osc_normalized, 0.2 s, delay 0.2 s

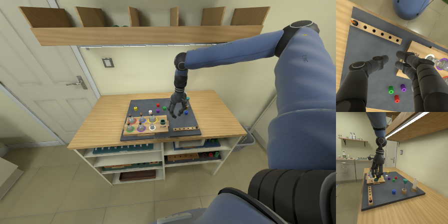R 670 -298 130, -9 9 -99, -5 99 9, 17, tips 0 -20 177, 15 19 178, -15 19 178. Base. Head -20 41. Camera 135 -36 675, 70 -26 -66, -34 -94 0

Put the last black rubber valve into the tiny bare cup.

[-0.150, -0.234, -0.052, 0.000, 0.000, 0.000, 0.78, 0.000, 0.000, 0.000, 0.000, 0.000, 0.000, 0.000, 0.000, 0.000, 0.000, 0.000, 0.000, 0.000, 0.000]
